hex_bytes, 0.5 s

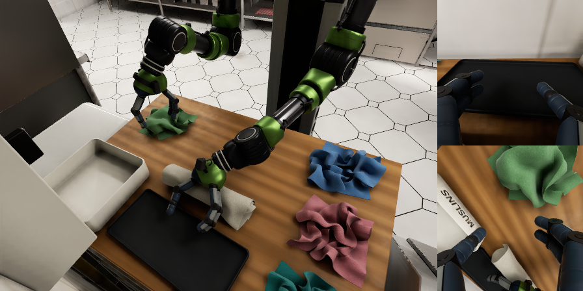R -217 487 590, -5 99 -9, 81 10 57, 74, tips 0 -46 146, 12 45 146, -12 45 147. L -115 555 300, -47 32 -82, -85 10 52, 81, tips 0 51 146, 12 -47 147, -12 -48 146. Base. Camera 600, -5 72 69, 100 7 0

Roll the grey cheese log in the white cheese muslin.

8008008008008008006A280080080080080080080080080080080180780080080040780084D7F8800796800800797800800800800
